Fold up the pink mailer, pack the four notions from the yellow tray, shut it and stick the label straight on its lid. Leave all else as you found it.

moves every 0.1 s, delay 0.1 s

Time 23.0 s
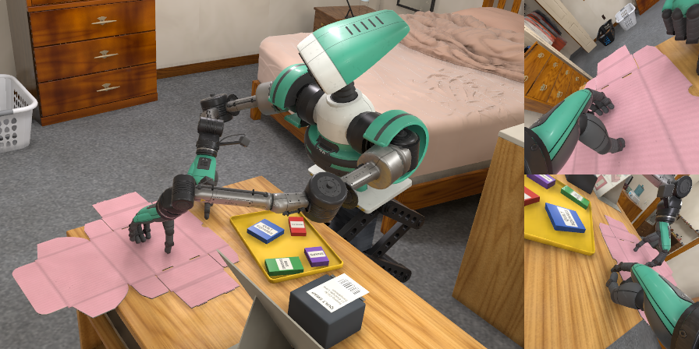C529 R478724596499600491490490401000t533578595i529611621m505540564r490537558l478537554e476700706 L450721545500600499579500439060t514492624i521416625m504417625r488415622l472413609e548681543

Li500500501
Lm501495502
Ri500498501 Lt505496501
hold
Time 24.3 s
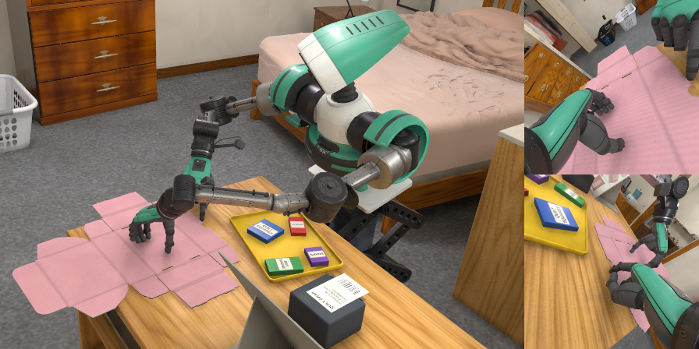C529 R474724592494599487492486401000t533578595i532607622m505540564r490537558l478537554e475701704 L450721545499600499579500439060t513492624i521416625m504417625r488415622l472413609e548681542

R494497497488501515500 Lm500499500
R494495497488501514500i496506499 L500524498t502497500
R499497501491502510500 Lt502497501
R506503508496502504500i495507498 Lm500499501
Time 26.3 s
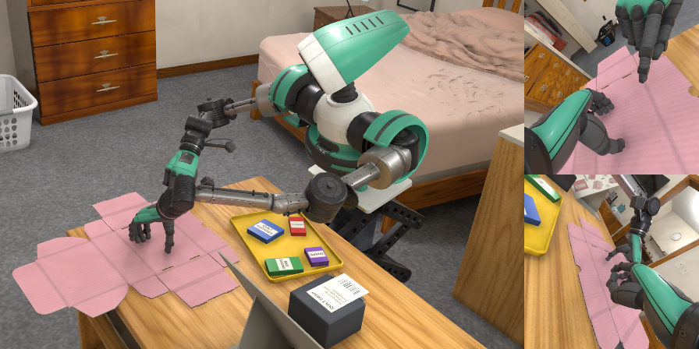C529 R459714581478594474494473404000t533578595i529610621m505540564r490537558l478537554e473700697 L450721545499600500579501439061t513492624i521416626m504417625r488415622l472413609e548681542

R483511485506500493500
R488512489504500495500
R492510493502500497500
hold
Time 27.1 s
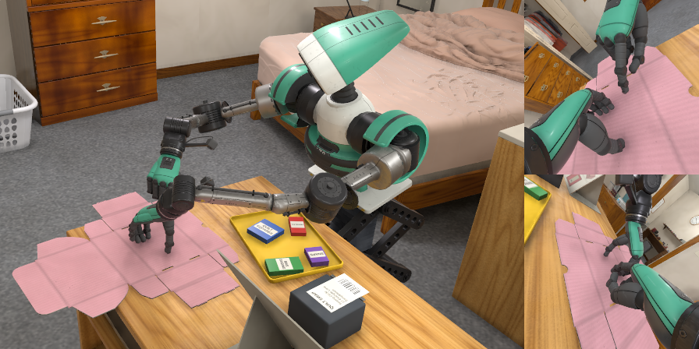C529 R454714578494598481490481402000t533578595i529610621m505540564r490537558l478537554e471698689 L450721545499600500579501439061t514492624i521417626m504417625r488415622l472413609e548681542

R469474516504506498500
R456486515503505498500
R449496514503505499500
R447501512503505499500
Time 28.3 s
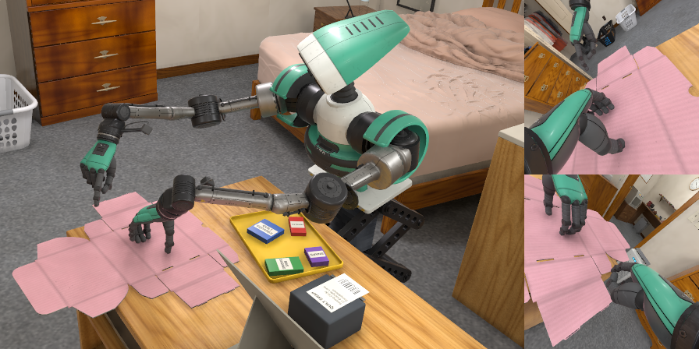C529 R408717588499600492474492404000t533578595i529610621m505540564r490537558l478537554e468689674 L450721545499600500579501439061t514492624i521416626m504417625r488415622l472413609e548681542

hold
R498504498
hold
hold
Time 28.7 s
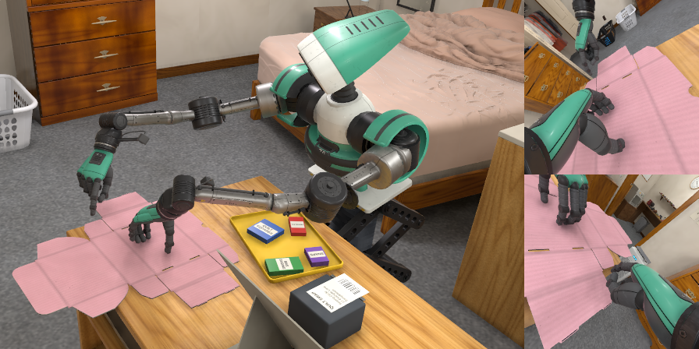C529 R406721587498600492473492404000t533578595i529610621m505540564r490537558l478537554e468690673 L450721545499600500579501439061t513492624i521417626m504417625r488415622l472413609e548681543

hold
R496504497
R495506496
hold
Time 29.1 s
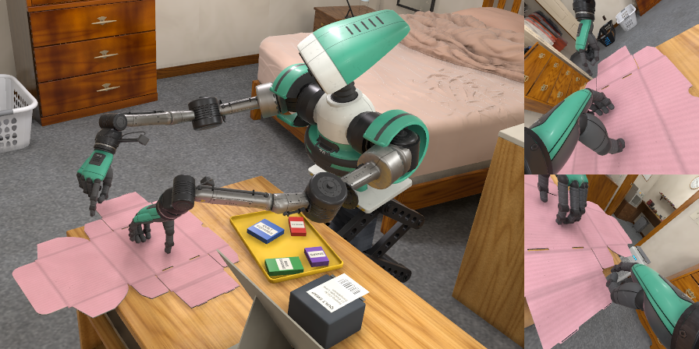C529 R406722587498600492473492404000t533578595i529610621m505540564r490537558l478537554e468690673 L450721545499600500579501439061t513492624i521417626m504417625r488415622l472413609e548681543

hold
hold
R507485500
R518469502
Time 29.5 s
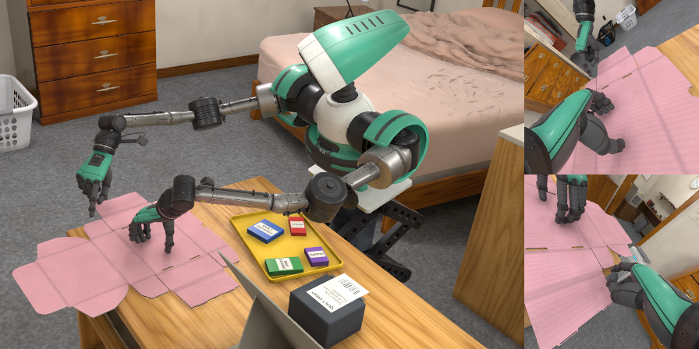C529 R406722587498600492473492404000t533578595i529610621m505540564r490537558l478537554e468690672 L450721545499600500579501439061t513492624i521417626m504417625r488415622l472413609e548681543

R528466505500499500500
R534478508500498499500
R540491510501496499500
R544499512501495499500
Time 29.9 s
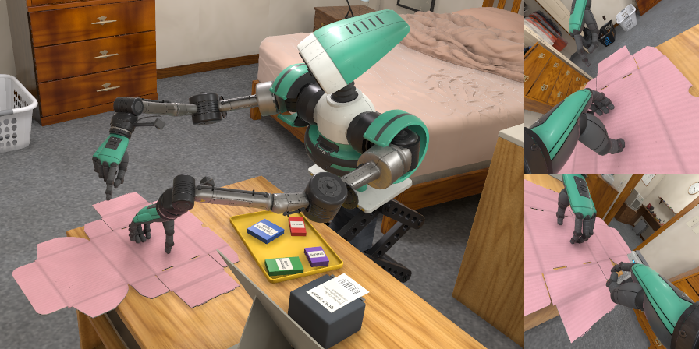C529 R419709590497600491475491404000t533578595i529610621m505540564r490537558l478537554e468690681 L450721545499600500579501439061t513492624i521417626m504417625r488415622l472413609e548681543

R547503513501495499500e504505534
R547503514501495498500
R548503514501495498500
R548503513500495498500
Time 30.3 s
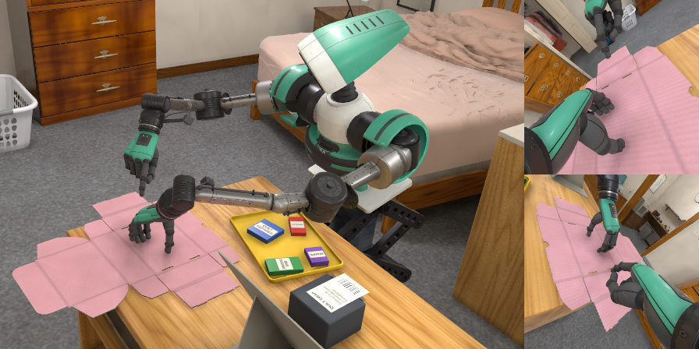C529 R439708595497600492481491402000t533578595i529610621m505540564r490537558l478537554e470692695 L450721545499600500579501439061t513492624i521417626m504417625r488415622l472413609e548681543

R548503513501494499500
R547504512501494499500
R545510505
R543516496501498498500
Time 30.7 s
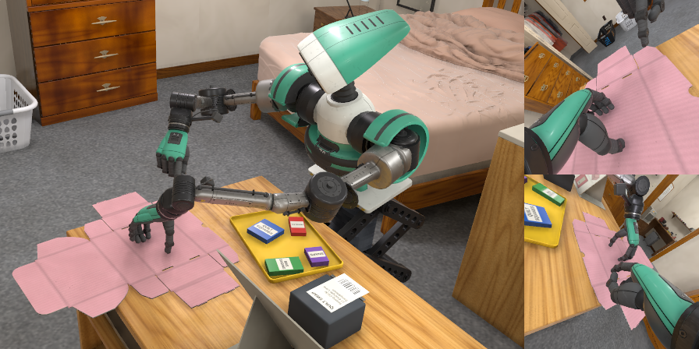C529 R460709601498600491489491401000t533578595i529610621m505540564r490537558l478537554e473693705 L450721545499600500579501439061t513492624i521417626m504417625r488415622l472413609e548681543

R542523488501498498500
R538524484
R524517488
R508508494
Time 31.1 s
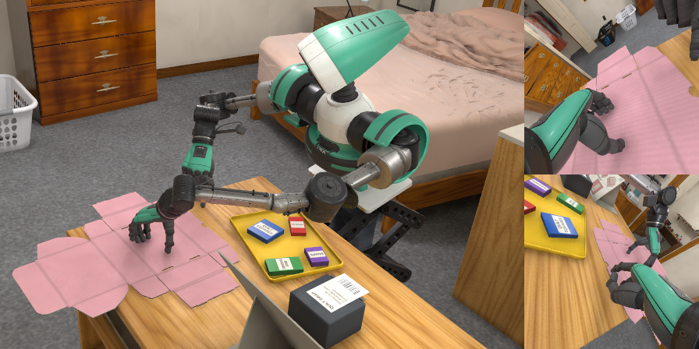C529 R477717596499600492490492401000t533578595i529610621m505540564r490537558l478537554e474696705 L450721545499600500579501439061t513492624i521417626m504417625r488415622l472413609e548681543

hold
hold
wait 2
R496501498
hold
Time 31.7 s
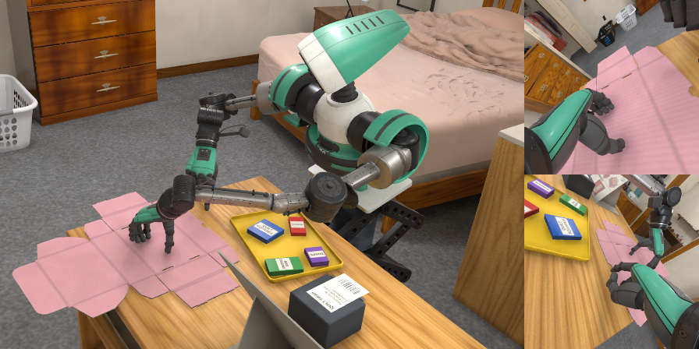C529 R478717596499600492490492401000t533578595i529610621m505540564r490537558l478537554e474698704 L450721545499600500579501439061t513492624i521417626m504417625r488415622l472413609e548681543

hold
hold
R494512494
R492521491e500504497
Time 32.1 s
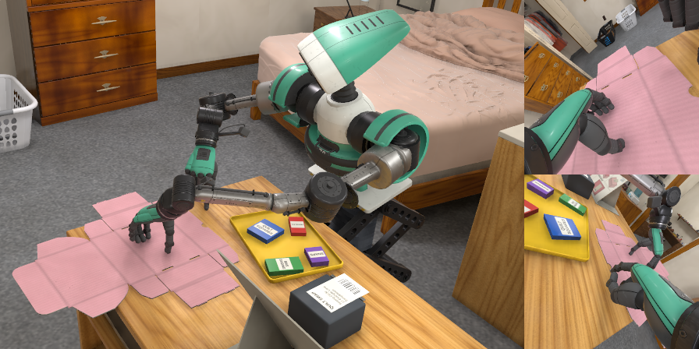C529 R477717596499600492490492401000t533578595i529610621m505540564r490537558l478537554e474697704 L450721545499600500579501439061t513492624i520417626m504417625r488415622l472413609e548681543

R493519492
hold
hold
hold
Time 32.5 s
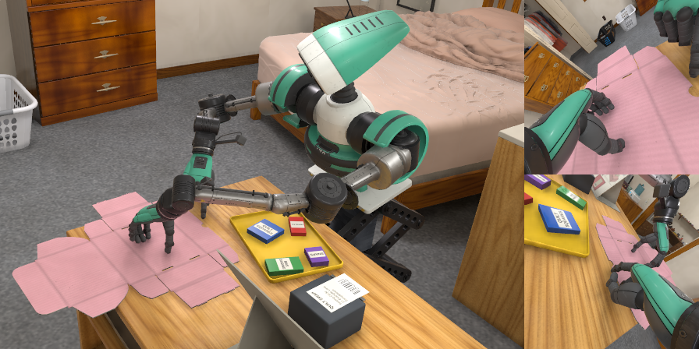C529 R476722594499600492490492401000t533578595i529610621m505540564r490537558l478537554e474699703 L450721545499600500579501439061t514492624i521416626m504417625r488415622l472413609e548681542

hold
hold
R498504498
R497507498
R497509498
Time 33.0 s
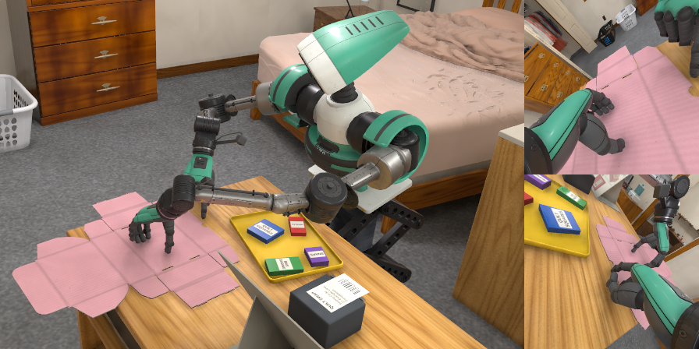C529 R476723594499600492490492401000t533578595i529610621m505540564r490537558l478537554e474699703 L450721545499600500579501439061t513492624i521416626m504417625r488415622l472413609e548681542

R497509498
R498508498
R498502498i500499501
hold
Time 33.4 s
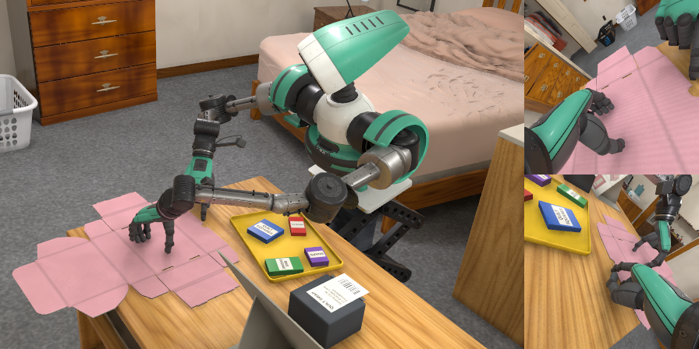C529 R476724594499600491490491401000t533578595i529611621m505540564r490537558l478537554e475699704 L450721545499600500579501439061t513492624i520416626m504417625r488415622l472413609e548681542

hold
hold
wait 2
R493504494
R490506490
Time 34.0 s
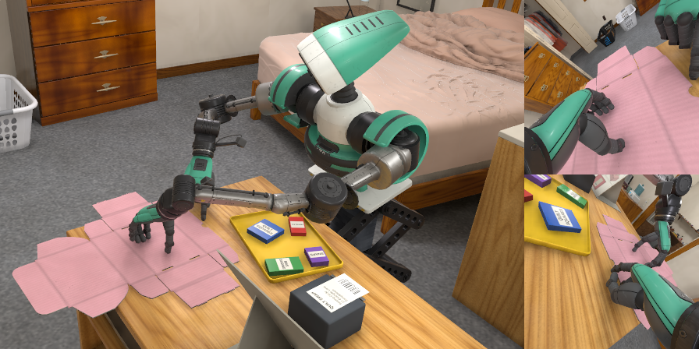C529 R476724594499600491490491401000t533578595i529610621m505540564r490537558l478537554e474699703 L450721545499600500579501439061t513492624i520416626m504417625r488415622l472413609e548681542

R489506490i500498500
R490506492501500501500
R491505494498501506500i498504499
R493503496493501510500i496506499
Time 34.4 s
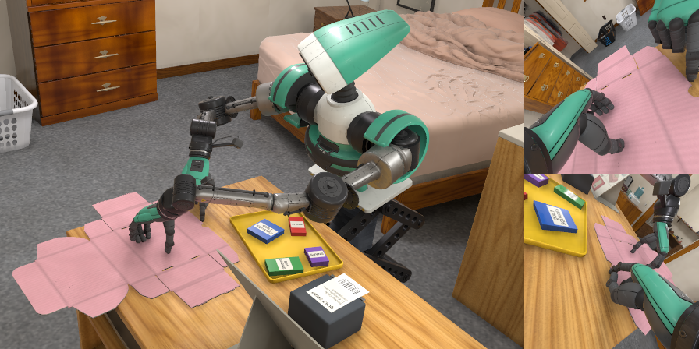C529 R474724591498599489492489401000t533578595i533603623m505540564r490537558l478537554e474700701 L450721545499600500579501439061t513492624i520416626m504417625r488415622l472413609e548681542

R494502497490502513500i494509498 L500525497
R493500497489502514500i493507498
R492497496489502515500i493509498
R492496496489502513500i492510497
